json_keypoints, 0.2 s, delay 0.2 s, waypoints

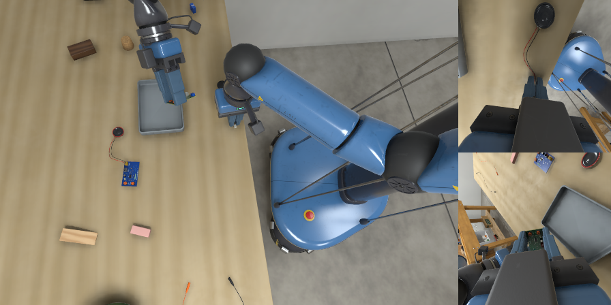R 602 -32 93, -26 66 -71, 64 -43 -64, 34. L 460 -27 12, 0 0 -100, -97 -26 0, 5. Camera 502 280 650, -5 -32 -95, -100 -4 7
{"right": {"points": [633.3, -110.9, 178.0, 584.7, -20.4, 110.4, 619.1, -43.6, 76.0]}, "left": {"points": [459.5, -27.0, 132.0, 447.2, -30.3, 12.0, 471.8, -23.7, 12.0]}}

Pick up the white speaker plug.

{"right": {"points": [620.9, -102.2, 169.0, 574.9, -13.7, 98.5, 603.5, -32.9, 69.9]}, "left": {"points": [456.9, -24.4, 139.8, 450.9, -29.7, 19.6, 470.1, -24.3, 20.1]}}
